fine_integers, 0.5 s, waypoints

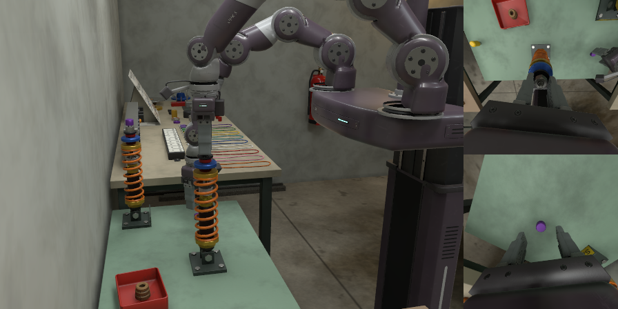R 457 -272 760, 0 0 -100, 70 71 0, 60. L 471 8 1012, 0 0 -100, -21 -98 0, 29. Base. Camera 616 970 1274, -21 -94 -28, -98 21 0
45672,-27249,75966,-11938,-29033,22,5988,47055,775,101232,-31215,3370,-19,2946,0,0,0

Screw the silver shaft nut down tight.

45717,-27273,75929,-11937,-29031,16,5988,47125,716,101131,-31325,224,-100,3002,-5,-4,1
